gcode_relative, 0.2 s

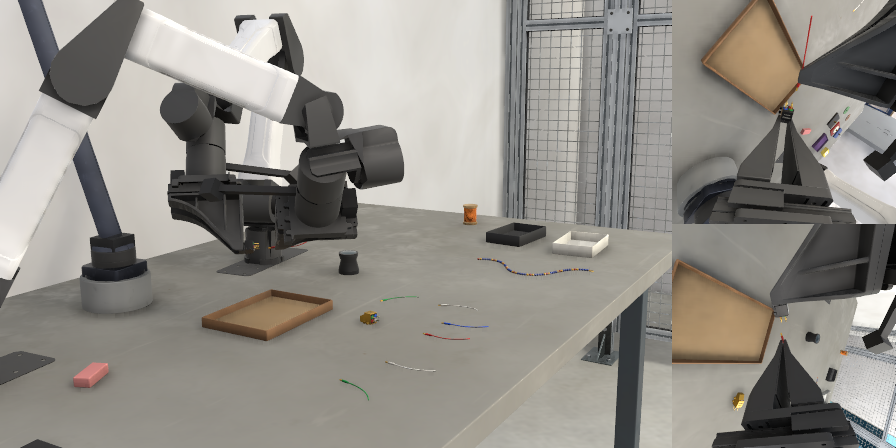R 249 56 100, -45 61 -66, -38 54 75, 1. L 193 39 98, 33 -51 -79, 45 -65 61, 10. Camera 811 -825 340, -46 86 -20, 88 47 -2

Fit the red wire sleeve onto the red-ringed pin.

T1 G91 G1 X-6.5 Y-1.1 Z1.2 A-0.1 B0.5 C1.3 S0.0
T2 G91 G1 X0.0 Y0.0 Z0.0 A0.0 B0.0 C0.0 S0.0
